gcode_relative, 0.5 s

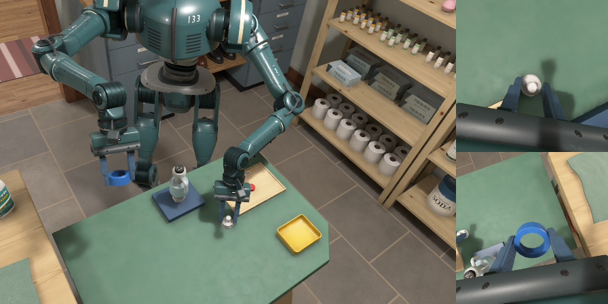R 646 -77 294, 44 11 -89, 45 -88 12, 52. L 567 230 37, 40 0 -92, 0 -100 0, 34. Base. Camera 1240 127 1038, -69 7 -72, -2 99 11

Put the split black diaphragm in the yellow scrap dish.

T1 G91 G1 X0.0 Y0.0 Z0.0 A0.0 B0.0 C0.0 S42.9
T2 G91 G1 X-7.1 Y-16.3 Z68.0 A0.5 B0.4 C-2.8 S43.6
